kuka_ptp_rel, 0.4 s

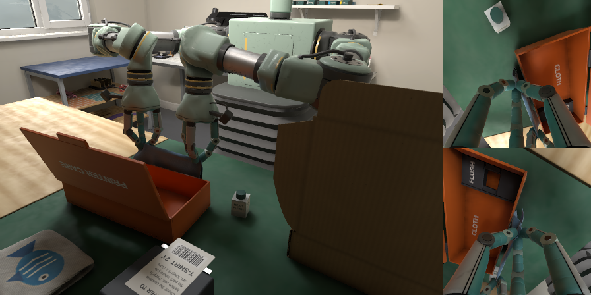R joints 94 36 -89 111 -126 109 44, 483 -147 110, 10 1 -99, -99 8 -10, 4, tips 0 -8 146, 8 7 147, -10 7 147. L joints 88 16 -81 104 -139 123 62, 466 13 111, 11 1 -99, 95 30 10, 3, tips 0 7 146, 9 -7 147, -9 -7 147. Torso joints 286. Camera 949 407 431, -75 -50 -43, -56 83 1

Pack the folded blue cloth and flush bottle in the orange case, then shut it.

R: PTP_REL {A1 -4.14, A2 -2.27, A3 0.17, A4 -6.62, A5 -5.34, A6 -4.64, A7 5.64}
R: GRIP(0.0)
L: PTP_REL {A1 -2.64, A2 -0.45, A3 -1.63, A4 -6.25, A5 -5.17, A6 -4.24, A7 3.31}
L: GRIP(0.0)
